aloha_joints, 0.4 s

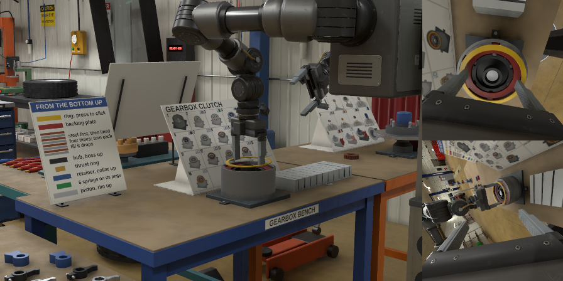R joints 85 55 -102 123 -23 14 -21, 437 -110 1107, 0 87 -50, 0 -50 -87, 110. L joints 92 17 -118 111 -61 -8 84, 439 127 939, 0 -3 -100, -99 13 -1, 102. Torso joints 847. Camera -720 1420 1268, 71 -69 -16, -70 -71 0
[1.611, 0.294, -2.067, 1.944, -1.068, -0.137, 1.471, 0.93, 1.488, 0.961, -1.773, 2.144, -0.404, 0.244, -0.371, 1.00, 0.847]

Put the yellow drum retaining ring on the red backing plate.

[1.584, 0.306, -2.075, 1.932, -1.047, -0.166, 1.445, 1.00, 1.489, 0.959, -1.772, 2.144, -0.404, 0.242, -0.370, 1.00, 0.847]
